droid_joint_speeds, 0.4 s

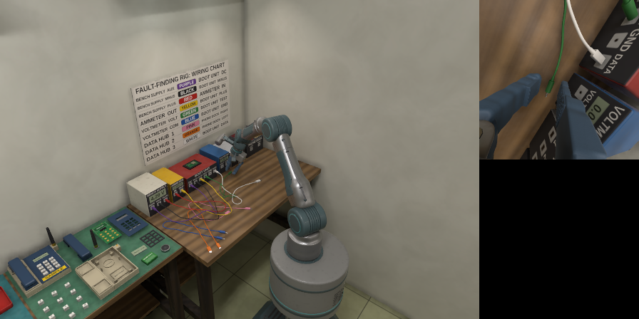R joints 24 35 90 23 38 36, 669 -222 43, 38 9 -92, 90 22 39, 32. Torso joints 23. Base. Camera -455 1008 1087, 56 -66 -51, -77 -64 -1

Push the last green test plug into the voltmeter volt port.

[-0.02, 0.06, 0.04, -0.02, -0.15, 0.17, 0.83, 0.000, 0.000, 0.000, 0.000]
